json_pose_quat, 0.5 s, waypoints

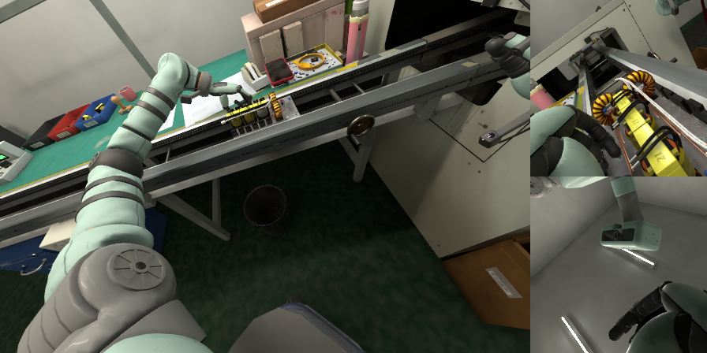R 606 -6 959, 11 88 47, -84 -17 52, 9, tips 13 24 104, 13 55 105, 6 36 62. L 594 451 795, -2 -28 -96, -72 67 -18, 11, tips 15 -22 91, 15 -56 92, 5 -36 63. Camera 290 56 1101, 35 50 -79, 55 -79 -27
{"right": {"position": [0.606, -0.006, 0.959], "rotation": [0.437, -0.203, 0.474, 0.737], "gripper": 0.009, "thumb": [0.013, 0.024, 0.104], "index": [0.013, 0.055, 0.105], "middle": [0.006, 0.036, 0.062]}, "left": {"position": [0.594, 0.451, 0.795], "rotation": [0.065, 0.386, -0.911, 0.128], "gripper": 0.011, "thumb": [0.015, -0.022, 0.091], "index": [0.015, -0.056, 0.092], "middle": [0.005, -0.036, 0.063]}}

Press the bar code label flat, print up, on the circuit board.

{"right": {"thumb": [0.013, 0.025, 0.104], "index": [0.013, 0.056, 0.105]}, "left": {"position": [0.596, 0.455, 0.803], "rotation": [0.045, 0.385, -0.914, 0.121], "gripper": 0.012, "index": [0.015, -0.055, 0.092], "middle": [0.005, -0.036, 0.062]}}
